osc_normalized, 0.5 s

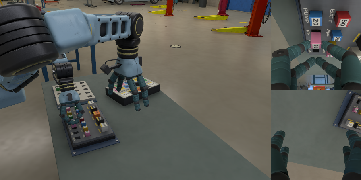R 332 -397 273, 0 0 -100, 0 100 0, 112, tips 19 -66 131, 19 66 131, -19 66 131, -19 -66 131. L 268 -123 61, -13 -43 -90, 95 -30 0, 14, tips 18 15 131, 19 -15 130, -19 -6 127, -19 7 128. Base. Camera -57 -840 599, 61 64 -46, 73 -68 2

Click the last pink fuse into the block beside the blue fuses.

[0.000, 0.000, 0.000, 0.000, 0.000, 0.000, -1.00, 0.000, 0.000, 0.000, 0.000, 0.000, 0.000, 0.000, 0.000, 0.000, 0.000, 0.000, 0.000, 0.005, 0.002, -0.051, -0.006, 0.000, 0.007, 1.00, 0.000, 0.000, 0.000, 0.000, 0.000, 0.000, 0.000, 0.000, 0.000, 0.000, 0.000, 0.000, 0.000, 0.000, 0.000]
